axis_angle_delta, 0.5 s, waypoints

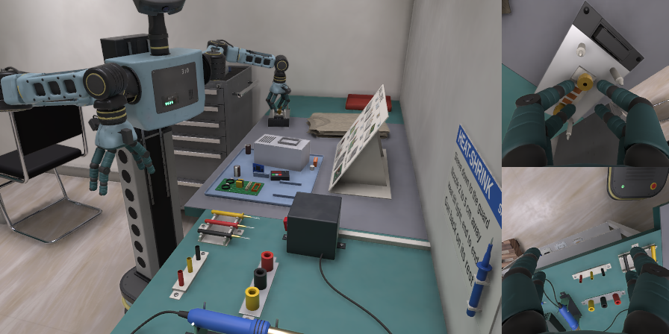R 378 -424 219, 0 0 -100, 0 100 0, 112, tips 19 -66 131, 19 66 131, -19 66 131, -19 -66 131. L 79 675 74, -12 5 -99, -41 -91 0, 28, tips 19 22 131, 19 -22 131, -19 -21 131, -19 21 131. Base. Camera 1098 -873 602, -55 72 -42, 80 60 -2

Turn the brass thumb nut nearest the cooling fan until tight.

right position: 0.0 0.0 0.0; rotation: 0.16 0.98 -0.11 0.1
left position: 0.0 -1.0 -0.3; rotation: 0.00 0.00 1.00 32.5; gripper: 0.9; thumb: 0.0 -1.1 -0.2; index: 0.0 1.2 -0.3; middle: 0.0 1.2 -0.3; ring: 0.0 -1.3 -0.3
base: 0.0 0.0 0.0
